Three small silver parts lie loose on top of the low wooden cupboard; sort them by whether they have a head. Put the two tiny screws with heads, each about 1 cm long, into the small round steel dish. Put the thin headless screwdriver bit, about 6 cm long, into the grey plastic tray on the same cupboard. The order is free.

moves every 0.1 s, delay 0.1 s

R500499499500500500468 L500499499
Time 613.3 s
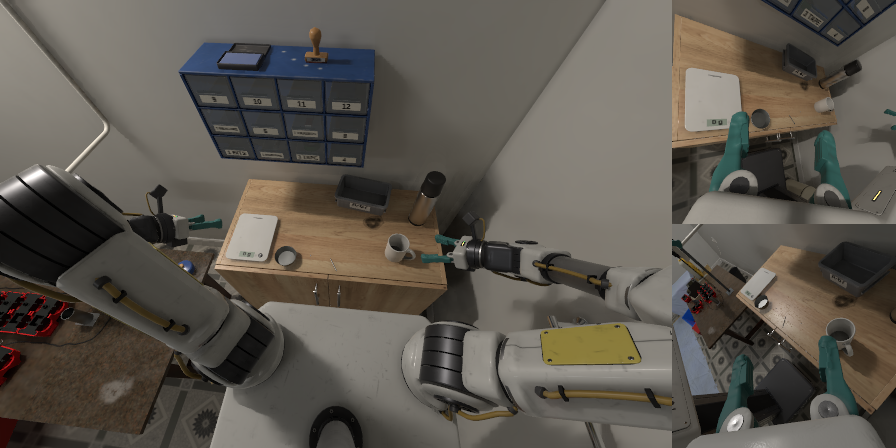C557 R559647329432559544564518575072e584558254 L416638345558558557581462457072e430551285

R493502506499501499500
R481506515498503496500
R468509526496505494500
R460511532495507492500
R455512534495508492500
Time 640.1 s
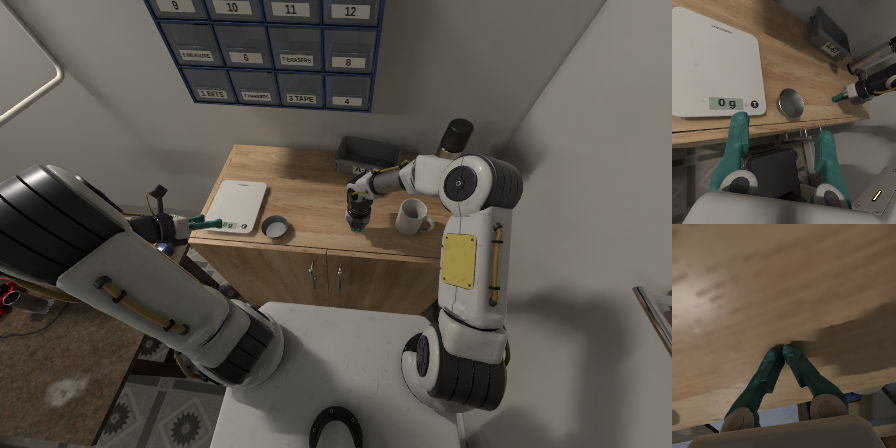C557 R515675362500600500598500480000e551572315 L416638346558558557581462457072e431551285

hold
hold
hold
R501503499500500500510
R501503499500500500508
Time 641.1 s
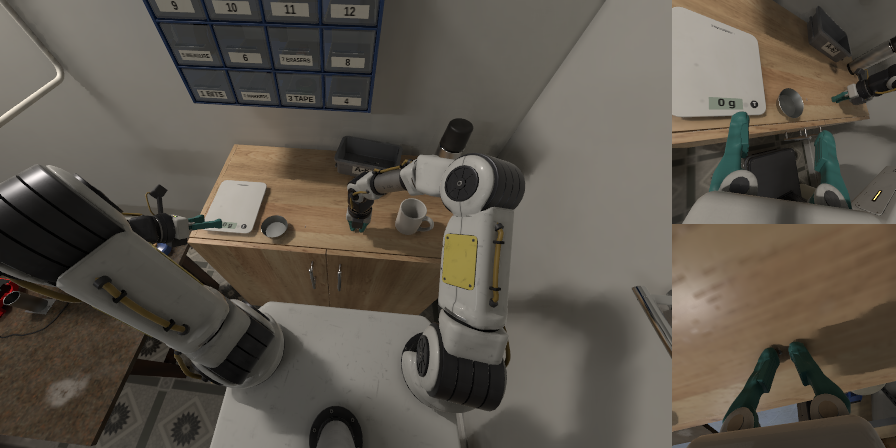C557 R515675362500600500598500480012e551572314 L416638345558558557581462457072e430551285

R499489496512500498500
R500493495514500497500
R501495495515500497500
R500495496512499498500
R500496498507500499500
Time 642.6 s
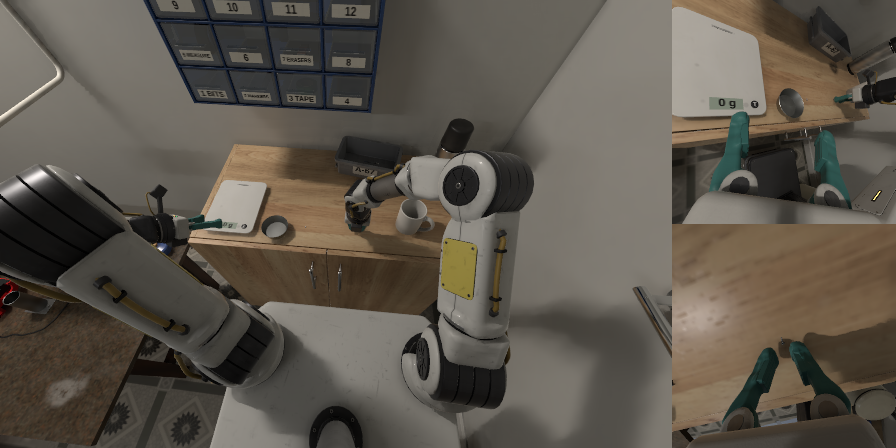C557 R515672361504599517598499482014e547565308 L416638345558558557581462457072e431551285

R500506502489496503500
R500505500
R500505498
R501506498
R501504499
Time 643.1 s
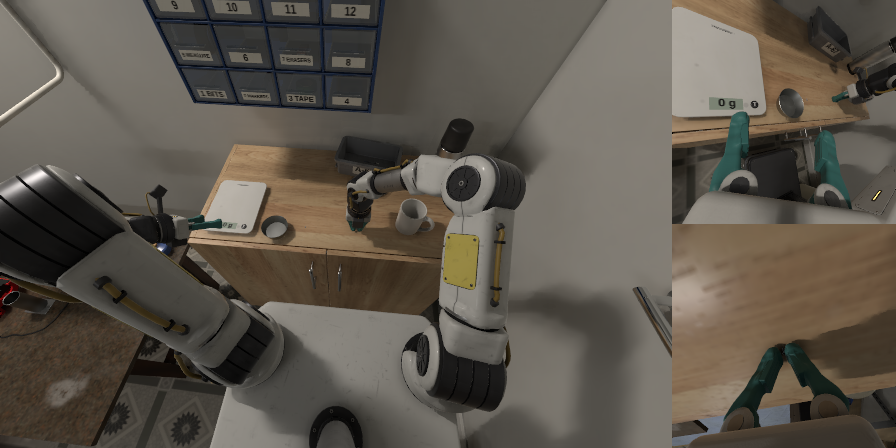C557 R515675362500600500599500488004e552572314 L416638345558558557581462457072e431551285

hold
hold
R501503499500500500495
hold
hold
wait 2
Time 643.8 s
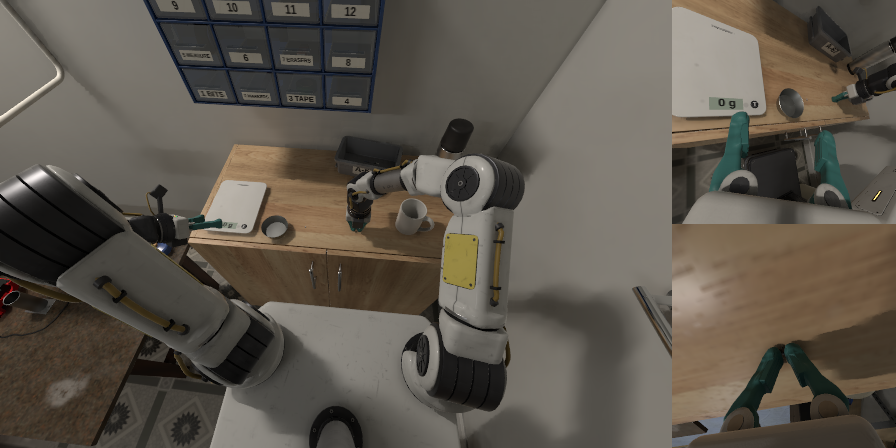C557 R515675362500600500599500488001e552573315 L416638346558558557581462457072e431551285

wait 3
R501499499
R500496500
R500493500504500501500
R499490500508500503500
R494487499508499503500
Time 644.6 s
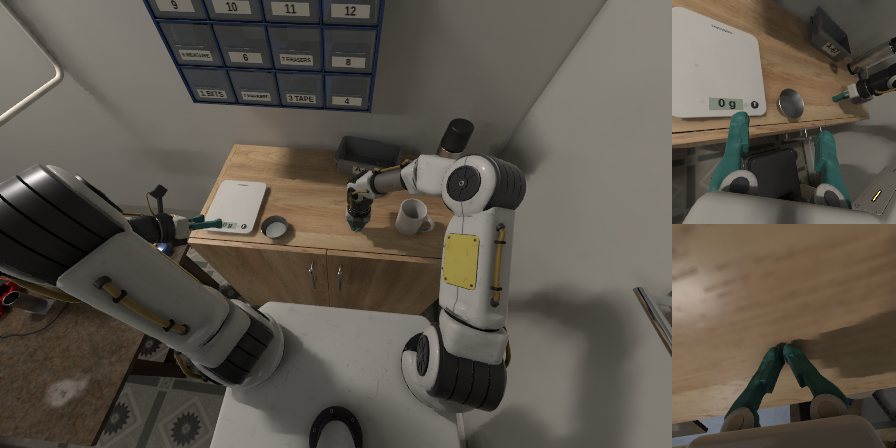C557 R515675362500600500599500488001e552571313 L416638345558558557581461457072e431551284

R486485499505497502500
R471487498504493502500
R457490498506489503500
R447492497508487504500
R444492497508486505500e475500501
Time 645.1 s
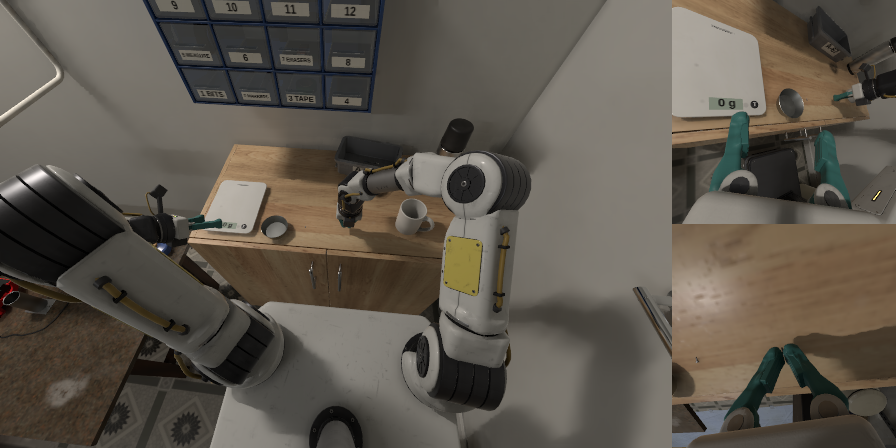C557 R506669362495599511600505495001e548567311 L416638345558558557581462457072e431551285

R443493496508485505500e474502501
R443493497509485505500
R442495496509486505500
R443496496508487505500
R444498496507488505500
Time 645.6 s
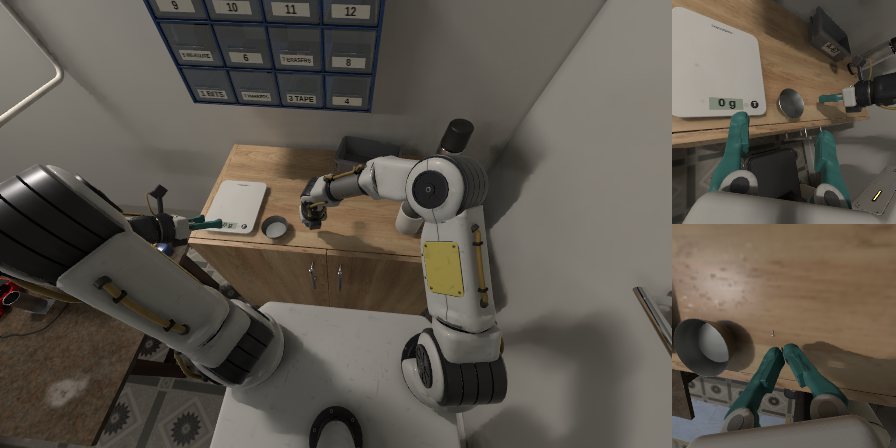C557 R475666361483596523597512523001e536569312 L416638345558558557581462457072e431551285

R448499497507489504500
R457500497506491503500
R467500497505492503500
R482499498
R494499499
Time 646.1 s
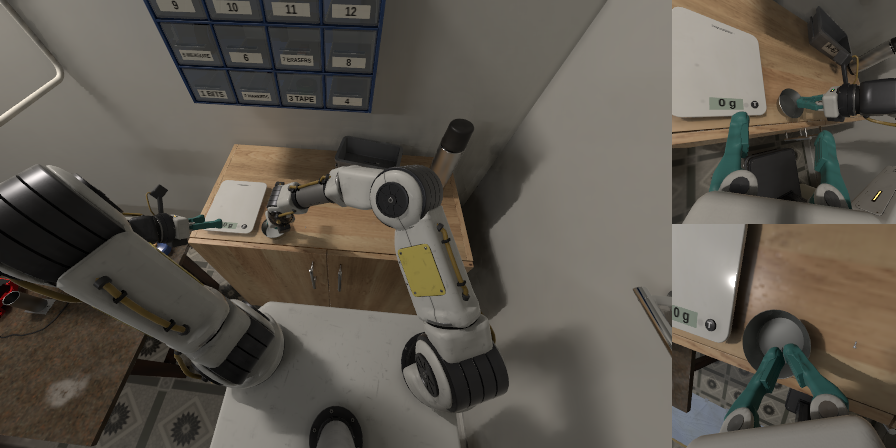C557 R451666360473592529590514541001e524576313 L416638345558558557581462457072e431551284

hold
hold
hold
R500506501501500501500
R499513503502500502500
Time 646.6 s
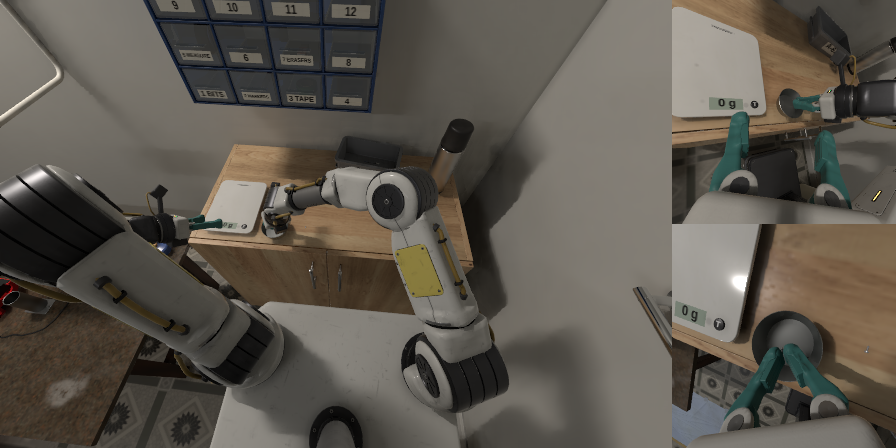C557 R450666360472591529590514542001e523576313 L416638345558558557581462457072e431551284

R499516503503500502500
R499513502
hold
hold
R501499499
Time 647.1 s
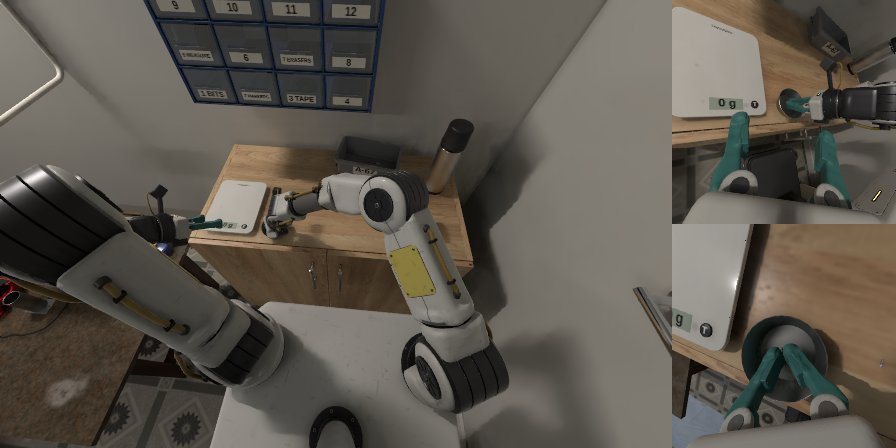C557 R449672361470590532589514543001e521579314 L416638345558558557581462457072e431551284

hold
hold
R501499499501500501510
R501499499501500501505
R500499499500500500500
R500499499
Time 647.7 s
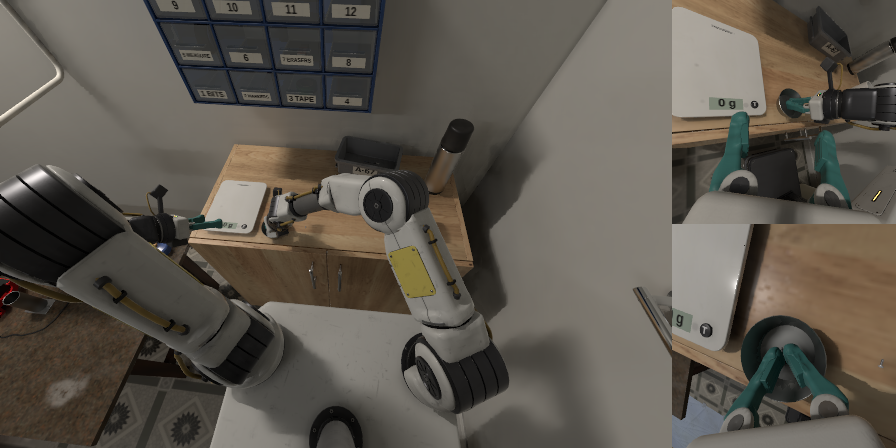C557 R449672361470590532589515543001e521579314 L416638345558558557581462457072e431551284

hold
hold
hold
hold
hold
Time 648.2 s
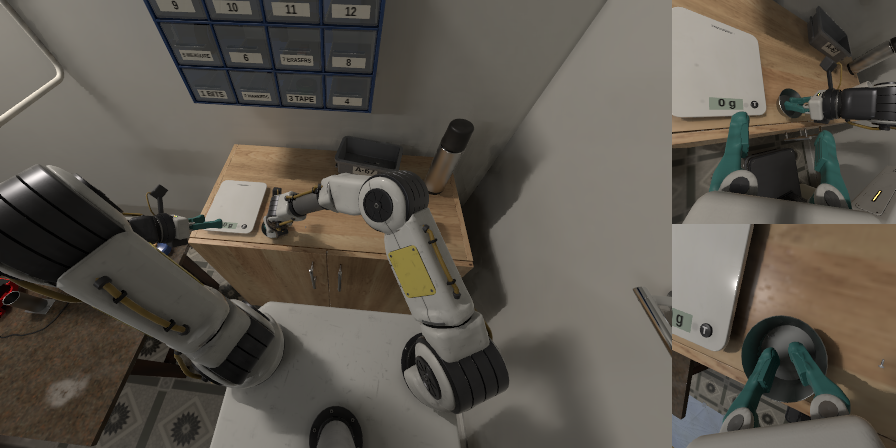C557 R449672361470590532589515543011e521579314 L416638345558558557581462457072e431551285

hold
R503491497500502500500
R507482495499504499503
R513477494499507498500
R519479495498509497500
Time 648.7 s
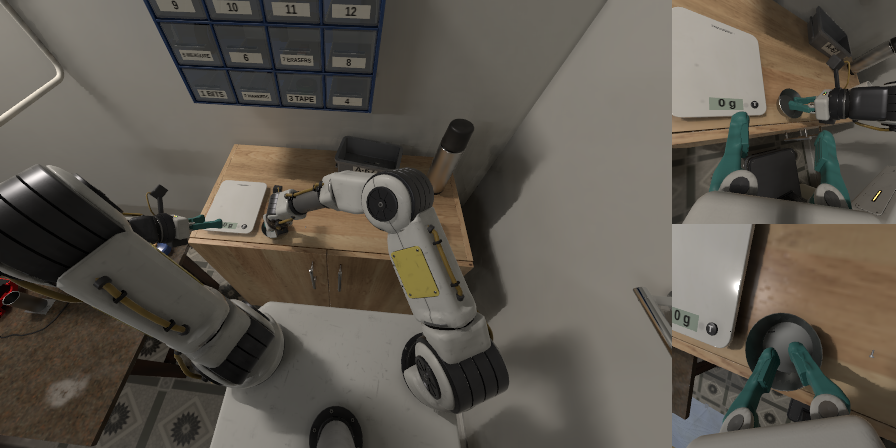C557 R450668360472590532591514539011e522577313 L416638345558558557581461457072e431551284

R526487499496513495500
R530495503495515495500
R528502504495516494500
R525504504496516494500
R523505503496516494500
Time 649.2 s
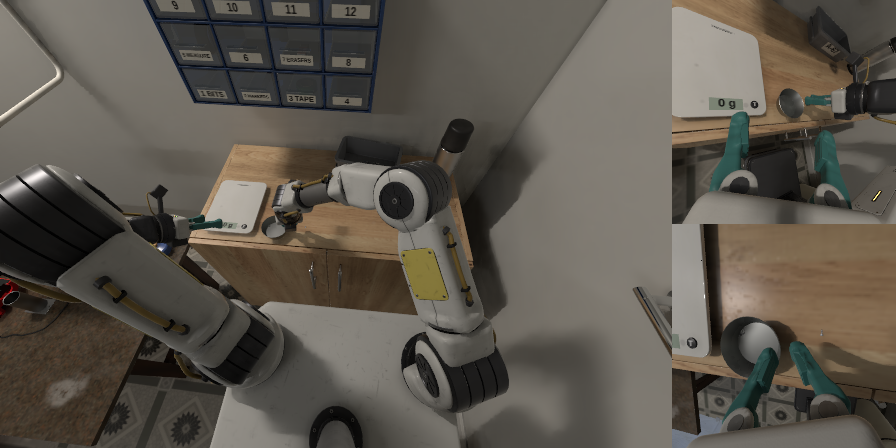C557 R462664361486594531598509517014e525571310 L416638345558558557581462457072e431551285

R524505503496516494500
R523505502496515495500
R521506502496513495500
R513506500498508497500
R505506499
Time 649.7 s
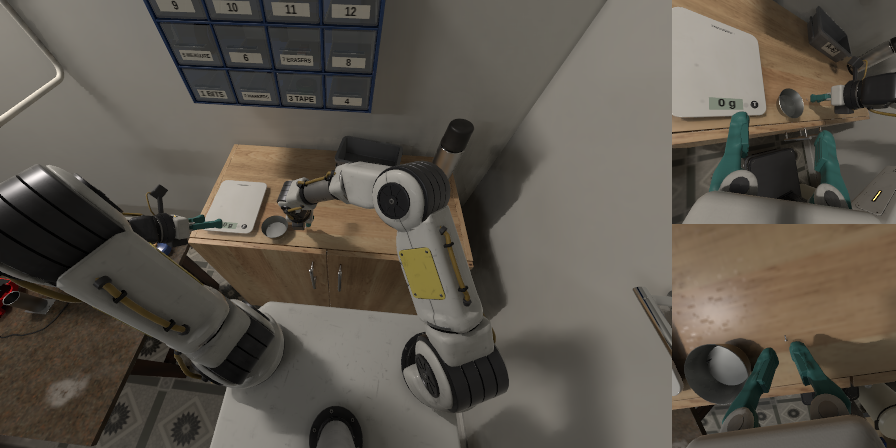C557 R473667362502597526600500492014e525572311 L416638345558558557581462457072e431551285

R500504498
R500503498500500500500
R500502498
R500502498
hold
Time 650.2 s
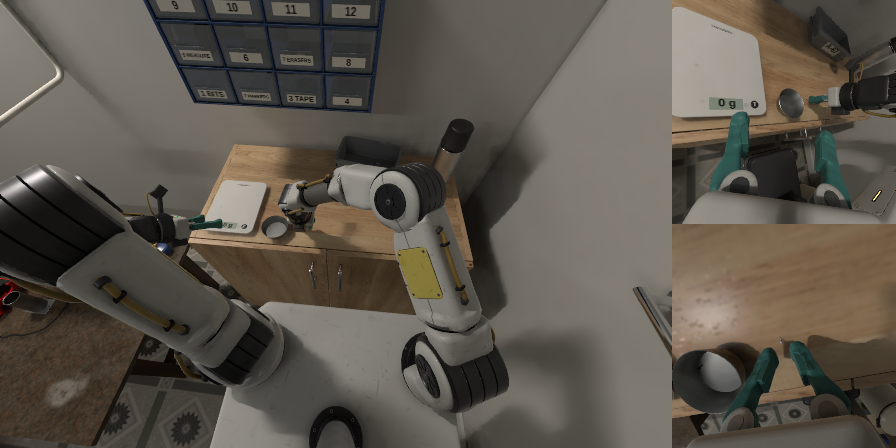C557 R473670362503597526600500490014e524573312 L416638345558558557581462457072e431551284

R500500499
R500500499
hold
hold
hold
R501502500493500501493
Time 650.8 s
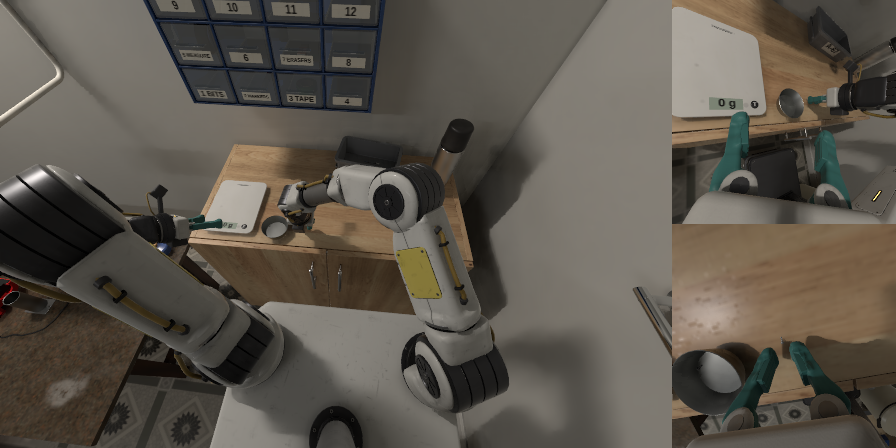C557 R473670362503597526600500490014e524574312 L416638345558558557581462457072e431551284

R501505502486501501500
R501508504481501502500
R500508504482500502500
R501507502488500502500
R501505500
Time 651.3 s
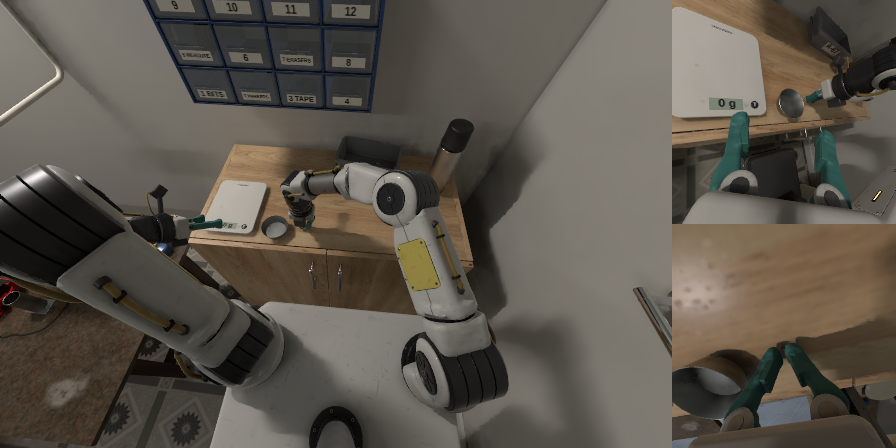C557 R473674363501600502599500490004e527583318 L416638345558558557581462457072e431551284

R501505499
R501505499
R501504499
hold
hold
R500502499500500500495
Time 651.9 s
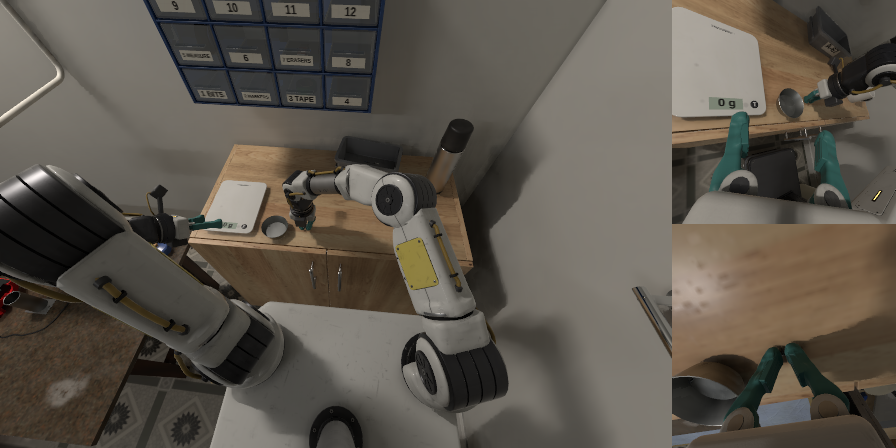C557 R473675364500600500599500490004e527586320 L416638345558558557581462457072e431551285

hold
hold
hold
hold
R501502499
hold
